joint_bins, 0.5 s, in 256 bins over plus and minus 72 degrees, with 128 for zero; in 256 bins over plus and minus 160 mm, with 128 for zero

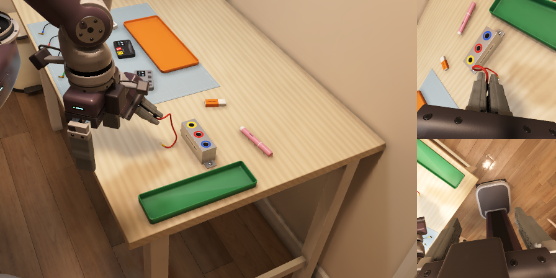R joints -38 14 28 100 0 38 38, 348 38 1123, 0 0 -100, 0 -100 0, 94. L joints 26 20 84 89 4 -52 125, 341 343 925, 55 34 -77, -26 -80 -54, 9. Torso joints 868. Camera 611 -465 1653, -12 72 -68, 97 22 7

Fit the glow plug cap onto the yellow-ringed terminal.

128 131 122 132 128 128 128 255 167 161 124 104 73 91 176 1 126
